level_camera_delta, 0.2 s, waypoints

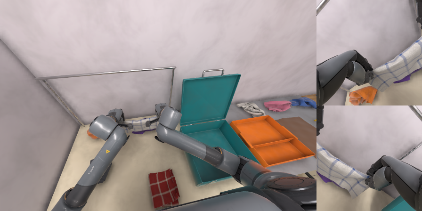R 5 486 394, -4 98 21, -17 -21 96, 0, tips 17 41 122, 24 55 124, 6 54 124, -13 50 120. L -206 487 357, -4 98 21, 18 22 -96, 0, tips 17 -41 122, 24 -56 124, 6 -56 124, -13 -50 121. Base. Head -10 45. Camera 682, 0 71 71, 100 0 0

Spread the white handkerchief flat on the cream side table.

R502513497498500500500t502509497i500493498m500498499r500500500 L501512498498500500500t501493498i500506498m500502499r500499500 B500500500
